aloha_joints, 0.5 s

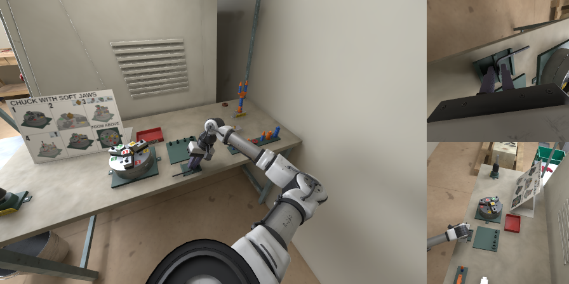R joints 66 78 -83 110 -74 85 30, 680 16 23, -11 49 -87, -20 84 50, 15. Torso joints 608. Base. Camera 253 -13 547, 73 -12 -67, -16 -99 0
[1.144, 1.362, -1.453, 1.913, -1.285, 1.478, 0.528, 0.14, 0.608, 0.000, 0.000, 0.000]

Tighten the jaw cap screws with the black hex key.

[1.146, 1.359, -1.456, 1.912, -1.286, 1.477, 0.525, 0.00, 0.608, 0.000, 0.000, 0.000]
